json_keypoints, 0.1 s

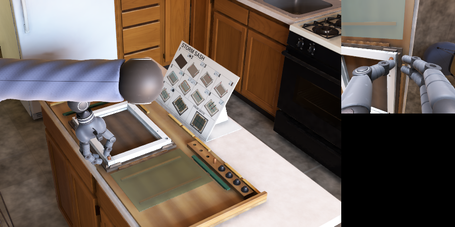R 511 -252 76, 24 -1 -97, -97 6 -24, 15, tips 0 -19 174, 15 19 178, -15 19 178. Base. Camera -60 -1521 1150, 48 69 -54, 82 -57 1
{"arm": {"points": [482.2, -250.5, 192.8, 528.3, -252.8, 80.6, 494.2, -250.9, 72.1], "thumb": [0.0, -18.9, 174.5], "index": [15.2, 18.9, 178.2], "middle": [-15.2, 18.6, 178.1]}, "base": [0.0, 0.0, 0.000]}

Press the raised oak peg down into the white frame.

{"arm": {"points": [486.1, -251.8, 179.0, 530.3, -254.1, 65.7, 492.1, -251.9, 57.5], "thumb": [0.0, -22.3, 177.9], "index": [15.2, 19.6, 178.0], "middle": [-15.2, 18.3, 178.0]}, "base": [0.0, 0.1, 0.000]}
